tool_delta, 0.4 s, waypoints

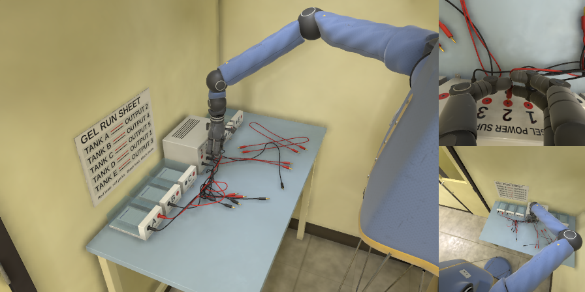R -29 934 1335, -2 100 1, -35 0 -94, 0, tips 0 -12 159, 15 6 160, -15 11 160. Base. Camera 1016, -1 55 83, 100 2 0

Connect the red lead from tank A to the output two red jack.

R490499500t500506497i500496498m500495498 B500500500
